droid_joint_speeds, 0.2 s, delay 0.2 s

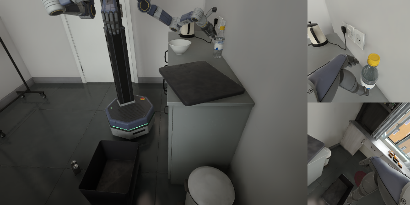R joints 32 105 -70 93 68 -98 75, 542 -124 1161, 4 3 -100, 95 -30 3, 96, tips 15 -12 123, 21 106 124, 4 106 125, -13 107 122, -28 104 102. L joints 72 60 -64 84 3 -107 130, 435 624 994, 40 42 -81, 72 -69 0, 87, tips 15 2 126, 21 -100 126, 4 -101 125, -12 -101 122, -28 -101 104. Torso joints 586. Camera 1431 -327 1353, -74 32 -59, 42 91 -4

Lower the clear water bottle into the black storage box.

[0.00, 0.00, 0.00, 0.00, 0.00, 0.00, 0.00, 0.00, 0.000, 0.000, 0.000, 0.000, 0.000, 0.000, 0.000, 0.000, 0.000, 0.000, 0.000, 0.000, 0.000, 0.000, 0.000, -0.13, 0.07, 0.04, -0.35, 0.03, 0.23, 0.02, 0.03, 0.000, 0.013, -0.003, 0.000, 0.000, 0.000, 0.000, 0.000, 0.000, 0.000, 0.000, 0.000, 0.002, 0.005, 0.000, 0.001]
